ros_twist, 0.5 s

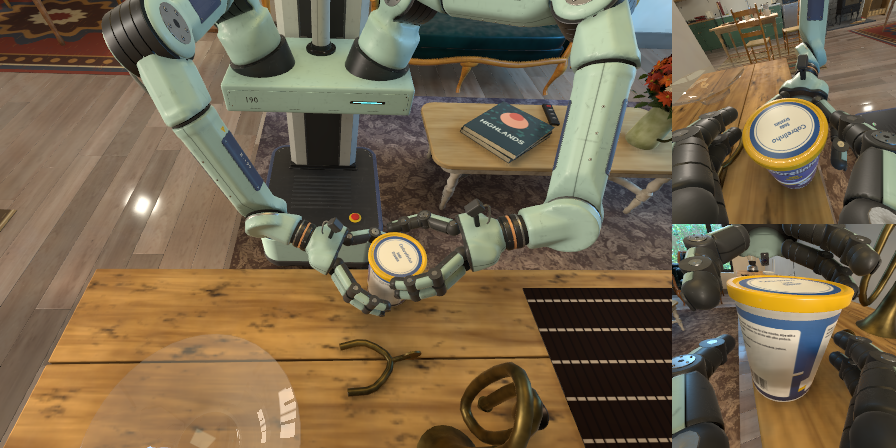R 652 162 53, 33 92 -22, 94 -34 0, 129, tips 0 -77 177, 15 75 178, -15 75 178. L 654 173 131, 1 -92 -39, -99 4 -11, 121, tips 0 73 177, 15 -71 178, -15 -71 179. Camera 994 43 653, -62 1 -79, -1 100 2

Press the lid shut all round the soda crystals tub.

right_twist: {linear: {x: 0.000, y: 0.000, z: -0.002}, angular: {x: 0.00, y: 0.00, z: 0.00}}
right_gripper: {position: 0.118}
right_thumb: {thumb_x: 0.000, thumb_y: 0.013, thumb_z: -0.001}
right_index: {index_x: 0.000, index_y: -0.012, index_z: 0.000}
right_middle: {middle_x: 0.000, middle_y: -0.012, middle_z: 0.000}
left_twist: {linear: {x: 0.000, y: 0.000, z: 0.000}, angular: {x: 0.00, y: 0.00, z: 0.00}}
left_gripper: {position: 0.111}
left_thumb: {thumb_x: 0.000, thumb_y: -0.016, thumb_z: 0.000}
left_index: {index_x: 0.000, index_y: 0.013, index_z: 0.000}
left_middle: {middle_x: 0.000, middle_y: 0.011, middle_z: 0.000}
